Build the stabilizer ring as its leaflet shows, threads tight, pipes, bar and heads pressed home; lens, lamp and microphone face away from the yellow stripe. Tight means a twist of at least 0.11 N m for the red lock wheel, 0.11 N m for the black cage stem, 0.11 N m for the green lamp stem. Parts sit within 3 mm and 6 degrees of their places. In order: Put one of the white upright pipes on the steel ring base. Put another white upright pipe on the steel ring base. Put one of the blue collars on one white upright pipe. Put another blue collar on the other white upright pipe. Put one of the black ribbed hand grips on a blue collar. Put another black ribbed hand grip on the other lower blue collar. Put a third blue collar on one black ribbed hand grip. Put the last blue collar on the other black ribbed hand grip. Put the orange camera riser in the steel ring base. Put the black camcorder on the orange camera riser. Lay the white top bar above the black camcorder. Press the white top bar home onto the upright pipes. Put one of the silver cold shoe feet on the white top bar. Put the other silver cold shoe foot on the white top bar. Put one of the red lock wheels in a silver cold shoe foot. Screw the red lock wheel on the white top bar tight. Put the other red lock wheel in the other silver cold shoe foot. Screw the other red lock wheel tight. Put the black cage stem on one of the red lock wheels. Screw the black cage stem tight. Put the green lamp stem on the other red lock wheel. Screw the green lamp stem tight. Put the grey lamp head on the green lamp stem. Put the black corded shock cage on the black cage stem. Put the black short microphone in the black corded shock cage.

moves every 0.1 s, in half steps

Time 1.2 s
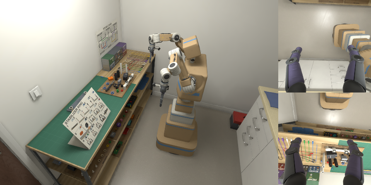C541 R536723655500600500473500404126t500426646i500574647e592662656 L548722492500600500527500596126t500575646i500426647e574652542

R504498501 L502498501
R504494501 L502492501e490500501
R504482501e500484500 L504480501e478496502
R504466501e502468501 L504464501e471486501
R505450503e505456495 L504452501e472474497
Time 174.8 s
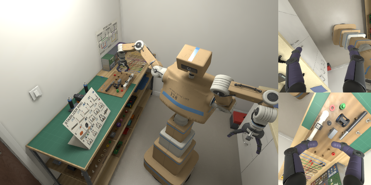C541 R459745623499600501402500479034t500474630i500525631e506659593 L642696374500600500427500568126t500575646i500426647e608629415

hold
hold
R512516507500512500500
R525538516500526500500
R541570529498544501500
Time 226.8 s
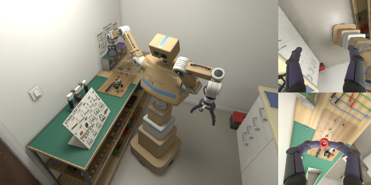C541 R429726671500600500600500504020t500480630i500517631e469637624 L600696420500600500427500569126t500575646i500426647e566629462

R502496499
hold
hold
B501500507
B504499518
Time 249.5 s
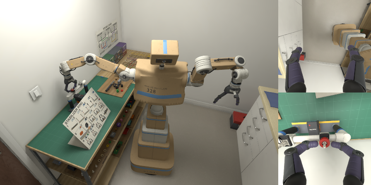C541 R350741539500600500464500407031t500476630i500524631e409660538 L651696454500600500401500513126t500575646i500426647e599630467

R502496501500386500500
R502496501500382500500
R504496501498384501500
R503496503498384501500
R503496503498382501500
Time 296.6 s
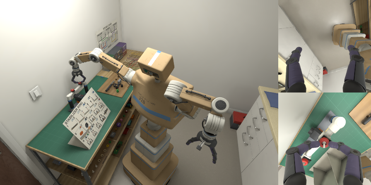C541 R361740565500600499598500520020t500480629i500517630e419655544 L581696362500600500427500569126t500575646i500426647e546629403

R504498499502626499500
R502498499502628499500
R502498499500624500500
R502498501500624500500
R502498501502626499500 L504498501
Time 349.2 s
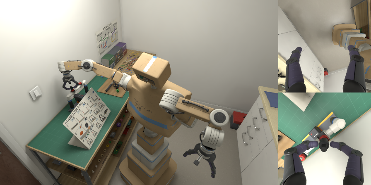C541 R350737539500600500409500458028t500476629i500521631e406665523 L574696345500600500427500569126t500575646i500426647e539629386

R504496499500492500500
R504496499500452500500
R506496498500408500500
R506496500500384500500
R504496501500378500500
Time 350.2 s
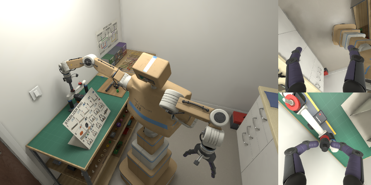C541 R350737539500600500556500417029t500477630i500522631e411657526 L574696345500600500427500569126t500575646i500426647e539629386

R504496499501378502500
R504496501501376502500
R504496501500378500500
R504496501500380500500
R504496499500378500500
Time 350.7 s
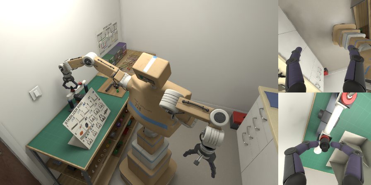C541 R350737539500600500600500503029t500477630i500522631e412653524 L574696345500600500427500569126t500575646i500426647e539629386

R502496499498380501500
R502496501498386501500t500506501i500495500
R504496501501428502500
R504496501501470502500i500495500
Rt500499499i500499499
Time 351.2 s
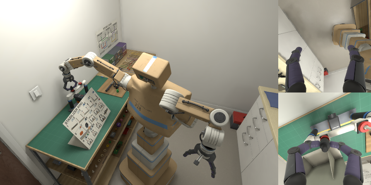C541 R350737539500600500571500571022t500481631i500520631e412653523 L574696345500600500427500569126t500575646i500426647e539629386

Rt500500498i500496498
Rt500503497i500492496
R504496499500508500500t500505497i500491495
R502496499500550500500i500492496
R502494499500596500500t500506498i500491496
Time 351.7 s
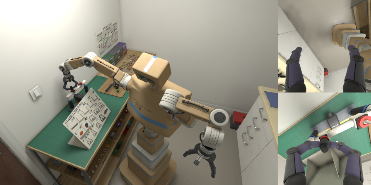C541 R350738539500600500585500553020t500481629i500518630e412653523 L574696345500600500427500569126t500575646i500426647e539629386

R504494499500622500500
R504494499501626502500
R502496499500628500500t500505498
R502496499500626500500
R502496499500624500500
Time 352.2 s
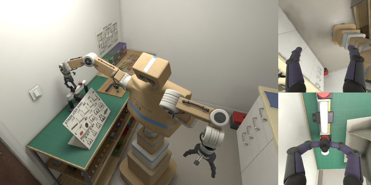C541 R350738539500600500590500457020t500482630i500518630e412654526 L574696345500600500427500569126t500575646i500426647e539629386

R502496499500626500500
R504496499500626500500
R502496499500626500500
R502496499500628500500
R502496499499628498500
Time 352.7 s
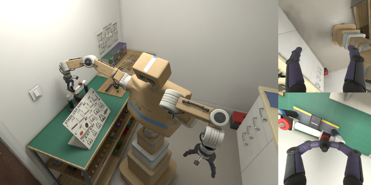C541 R350738539499600500488500401020t500482630i500518630e410659527 L574696345500600500427500569126t500575646i500426647e539629386

R502496499499624498500
R502496499500626500500
R502496499500626500500
R504496499500624500500
R504496499500624500500e494512491
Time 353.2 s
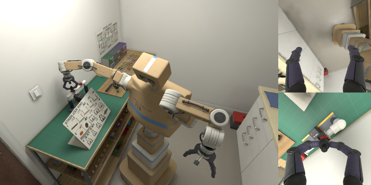C541 R350738539500600500405500467020t500481630i500517630e407665524 L574696345500600500427500569126t500575646i500426647e539629386

R502496499500626500500e497506497
R502496499500624500500e497504497
R502496499500626500500
R504496499500626500500e494512493
R504496499501616502500
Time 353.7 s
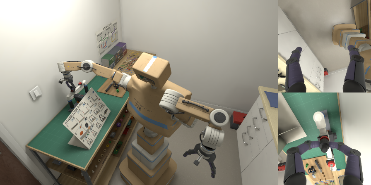C541 R350738539500600500429500570020t500481630i500518630e406667523 L574696345500600500427500569126t500575646i500426647e539629386

R504496501501578502500
R504496499
Rt500505498i500493497
R504496499500500500500t500504498i500494497
Rt500505498i500493497
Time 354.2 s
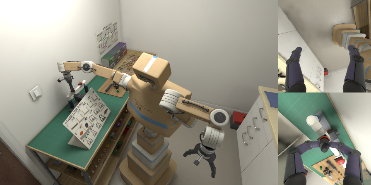C541 R350738539500600500448500585020t500481630i500518630e405668522 L574696345500600500427500569126t500575646i500426647e539629386

Rt500505497i500492496
Rt500503499i500495498
Rt500501499i500498499
Rt500499500i500501500
Rt500497500i500503500
Rt500496500i500503500
Rt500497500
Rt500499500i500502500
hold
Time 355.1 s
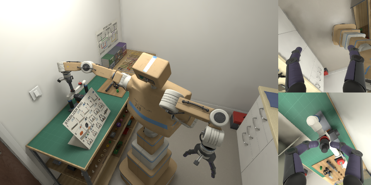C541 R350738539500600500447500585028t500477630i500521631e405668522 L574696345500600500427500569126t500575646i500426647e539629386

R504496501500492500500
R504496501500452500500
R504496499500410500500
R506496500500388500500
R506496500501382502500
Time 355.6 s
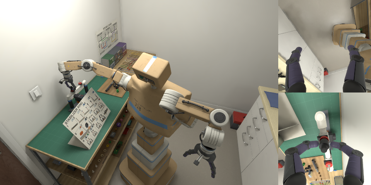C541 R350738539500600500412500547028t500477630i500522631e407664524 L574696345500600500427500569126t500575646i500426647e539629386

R504496501501384502500
R504496499500384500500
R504496499500382500500
R504496499500382500500
R504496501500382500500
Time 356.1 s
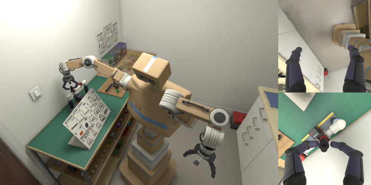C541 R350738539500600500415500447028t500477630i500522631e410659526 L574696345500600500427500569126t500575646i500426647e539629386

R504496501500380500500
R504496499501384502500
R504496499501384502500
R504496501500384500500
R504496501500384500500
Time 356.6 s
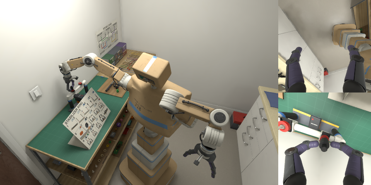C541 R350738539500600500504500400028t500477630i500522631e412655525 L574696345500600500427500569126t500575646i500426647e539629386

R504496501500382500500
R502496499500380500500
R502496499500382500500
R504496501499384502500
R504496501499382502500
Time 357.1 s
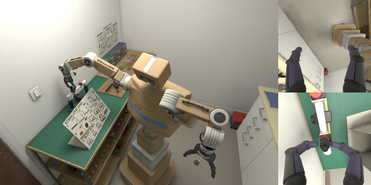C541 R350738539500600500589500454028t500477630i500522631e412653524 L574696345500600500427500569126t500575646i500426647e539629386

R504496501500380500500
R502496501500380500500
R504496499500382500500
R504496499499384502500
R504496501498390501500t500506500i500495500
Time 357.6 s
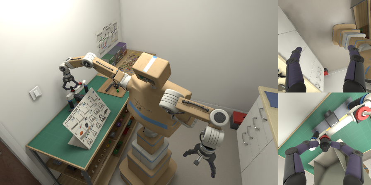C541 R350738539500600500584500555028t500477630i500522631e411654522 L574696345500600500427500569126t500575646i500426647e539629386

R504496501500428500500
Ri500495500
Rt500498500i500495500
Rt500499499i500497498
Rt500502498i500494497
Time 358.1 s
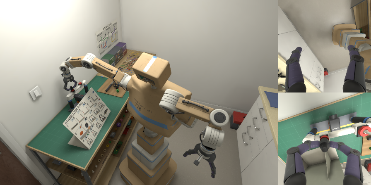C541 R350738539500600500562500578021t500480630i500518631e410655521 L574696345500600500427500569126t500575646i500426647e539629386

R502496499t500505497i500491495
Ri500492496
Rt500505498i500491496
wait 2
R502496499500546500500t500505498
R504496499500592500500
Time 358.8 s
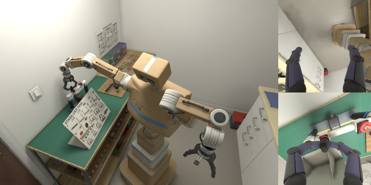C541 R350738539500600500571500571018t500482629i500517630e410655522 L574696345500600500427500569126t500575646i500426647e539629386

R504496499500616500500i500490496
R502496499500618500500
R502496499500618500500
R504496499501620502500
R504496499500620500500
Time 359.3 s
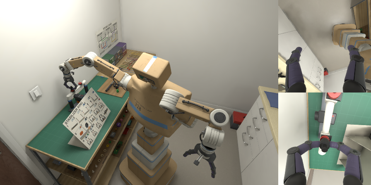C541 R350738539499600500594500465018t500482629i500517631e412653524 L574696345500600500427500569126t500575646i500426647e539629386

R502496499500618500500
R502496499500620500500
R502496499500618500500
R502496499500620500500
R502496499499618498500e493510498
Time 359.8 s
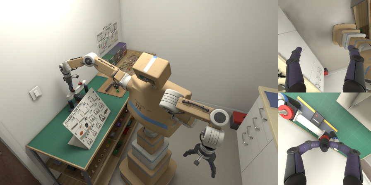C541 R350738539499600500516500401018t500482630i500517631e412654526 L574696345500600500427500569126t500575646i500426647e539629386

R502496499499620498500
R502496499500618500500
R502496501500620500500
R502496501500620500500
R504498501500620500500
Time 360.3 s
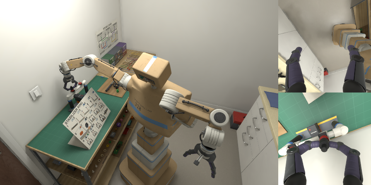C541 R350738539499600500422499437018t500481630i500516631e410657526 L574696345500600500427500569126t500575646i500426647e539629386

R504496499500620500500
R504496499499620498500
R504496499499620498500
R504496499500618500500
R504496499500618500500
